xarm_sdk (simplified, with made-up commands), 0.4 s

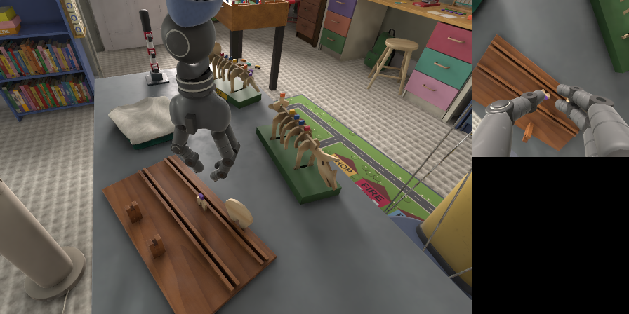R 883 -69 118, -4 1 -100, -90 44 4, 20, tips 0 -22 177, 15 21 178, -15 20 178. Camera 913 324 500, -17 -72 -67, -98 21 2
arm.set_servo_cartesian([883.4, -69.5, 118.5, 177.5, -0.8, -116.3])
arm.set_gripper_position(111)
arm.move_thumb(0.0, -21.9, 176.9)
arm.move_index(15.2, 20.7, 177.8)
arm.move_middle(-15.2, 20.4, 178.0)

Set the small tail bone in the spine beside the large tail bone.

arm.set_servo_cartesian([902.2, -52.3, 85.7, 177.9, -0.7, -121.8])
arm.set_gripper_position(109)
arm.move_thumb(0.0, -22.0, 176.9)
arm.move_index(15.2, 20.8, 177.7)
arm.move_middle(-15.2, 20.1, 177.9)
